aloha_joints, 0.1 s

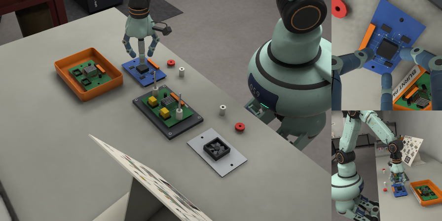R joints 29 19 110 7 43 -41, 379 -217 68, 0 0 -100, 99 12 0, 43, tips 0 -29 147, 26 15 147, -26 15 147. Torso joints 212. Base. Camera 751 629 732, -34 -63 -70, -88 48 0
[0.505, 0.326, 1.920, 0.131, 0.742, -0.712, 0.31, 0.000, -0.029, 0.147, 0.026, 0.015, 0.147, -0.026, 0.015, 0.147, 0.212, 0.000, 0.000, 0.000]

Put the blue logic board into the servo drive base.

[0.502, 0.347, 1.928, 0.124, 0.708, -0.711, 0.30, 0.000, -0.029, 0.147, 0.026, 0.015, 0.147, -0.026, 0.015, 0.147, 0.212, 0.000, 0.000, 0.000]
